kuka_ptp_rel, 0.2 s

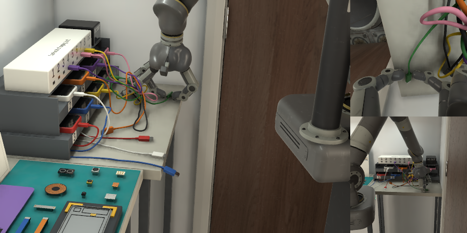R joints -40 32 6 108 -34 40 -14, 488 362 857, 21 -3 -98, 38 92 6, 18, tips 0 -22 157, 30 119 162, 0 19 160, -30 125 157. Torso joints 708. Base. Camera -944 607 1415, 90 -17 -39, -17 -99 4

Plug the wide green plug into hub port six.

PTP_REL {A1 0.02, A2 -0.07, A3 0.03, A4 -0.03, A5 0.01, A6 0.12, A7 -0.08}
GRIP(18.0)
SET_index({index_x 0.0, index_y -1.1, index_z 1.0})
